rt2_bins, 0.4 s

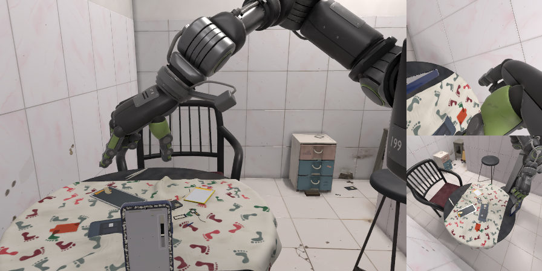R 542 -22 222, 15 -32 -93, 90 43 0, 61, tips 16 -2 113, 17 101 109, 7 50 70, -12 46 64, -25 44 58. Camera 399 429 383, 6 -96 -26, -100 -6 -1

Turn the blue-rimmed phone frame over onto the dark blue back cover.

0 109 174 134 94 114 91 68 128 128 128 128 128 128 128 128 128 128 128 128 128 128 128
